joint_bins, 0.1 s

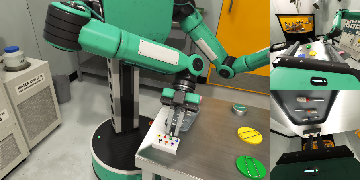R joints 98 14 -113 102 -119 99 -45, 611 -88 887, 49 -49 -72, 71 71 0, 15. L joints 29 33 13 96 110 -87 120, 601 335 1060, 30 -95 -7, -94 -28 -20, 110. Torso joints 572. Camera 984 -355 1295, -80 31 -51, 37 93 0

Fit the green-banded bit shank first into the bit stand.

130 127 130 130 130 130 129 76 128 128 128 128 128 128 128 255 128
